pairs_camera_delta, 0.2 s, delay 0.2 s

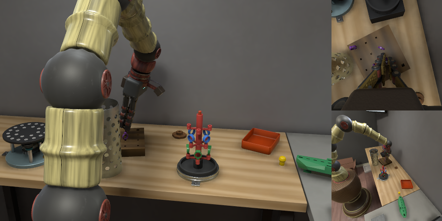R -136 43 1294, -28 84 47, 34 -36 87, 5. Base. Camera 606, 0 -92 -38

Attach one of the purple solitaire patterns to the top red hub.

position x=+37 y=-21 z=-51 rotation rx=-0.2 ry=-1.1 rz=+0.0 grip=-5 | base forward=+0 left=+0 turn_left=+0.0
